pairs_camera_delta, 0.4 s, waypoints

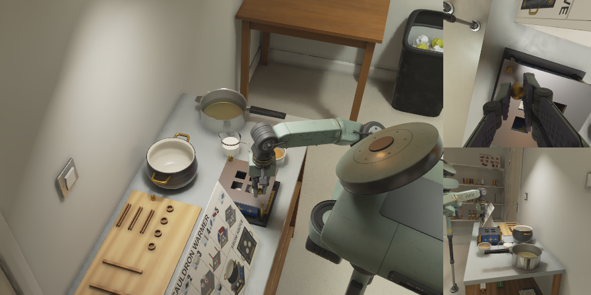R 126 138 1728, 0 69 73, -100 -1 1, 15. Base. Camera 1506, -1 -69 -72

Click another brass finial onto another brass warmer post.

position x=+11 y=+19 z=+5 rotation rx=-0.7 ry=+1.5 rz=+1.2 grip=-15 | base forward=+1 left=+1 turn_left=+0.0
